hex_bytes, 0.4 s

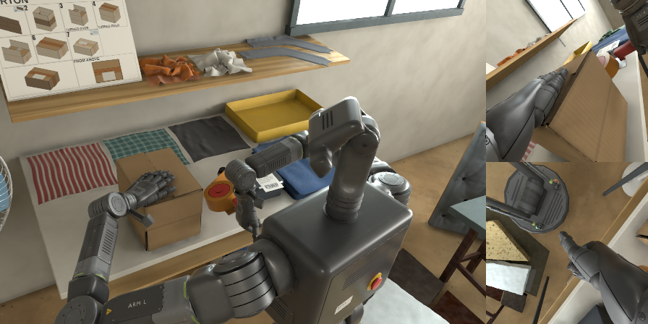R 165 914 913, 74 59 31, -50 80 -32, 0, tips 66 95 80, 22 47 77, 5 45 74, -12 48 77, -30 61 86. L -175 866 905, 19 89 40, -37 45 -81, 30, tips 56 -104 74, 27 -144 97, 4 -153 102, -18 -145 97, -40 -123 85. Base. Camera 1805, 6 60 80, 99 -10 0

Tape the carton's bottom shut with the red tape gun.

80962356A61B95E80AFFF8008008007FF7F27F380A7F37F5800800800800800800800800800800800800B428008008008008097F8800800800800800800800800800800800800
